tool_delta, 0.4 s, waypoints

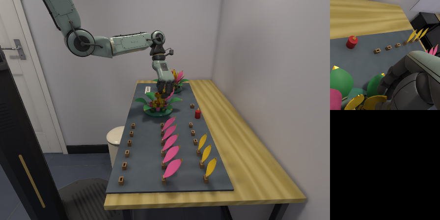R -9 376 885, -19 97 14, 50 22 -84, 15, tips 19 38 148, 30 72 150, 8 72 150, -13 49 72. Base. Camera 509, 0 47 88, 100 0 0

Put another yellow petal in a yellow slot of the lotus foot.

R481525468502496483502t500500500i500503500m500502500r500500506 B500500500
